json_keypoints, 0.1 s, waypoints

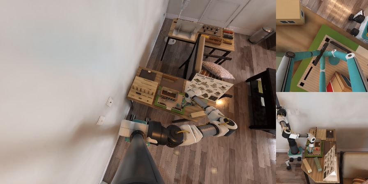R 394 -501 72, -22 -4 -97, 13 99 -7, 3, tips 0 -11 198, 4 5 197, -5 5 197. Base. Camera 30 -1 1212, 35 8 -93, 20 -98 -1
{"arm": {"points": [420.8, -496.0, 189.1, 392.7, -512.2, 73.0, 395.8, -489.4, 71.4], "thumb": [0.0, -10.9, 198.5], "index": [4.1, 4.8, 197.1], "middle": [-4.7, 4.7, 196.9]}, "base": [0.0, 0.0, 0.000]}

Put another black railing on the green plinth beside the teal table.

{"arm": {"points": [419.8, -498.3, 174.0, 392.4, -515.1, 57.8, 395.5, -492.0, 56.1], "thumb": [0.0, 5.1, 192.3], "index": [-9.5, -5.5, 190.3], "middle": [8.9, -5.4, 190.1]}, "base": [0.0, -0.1, 0.000]}
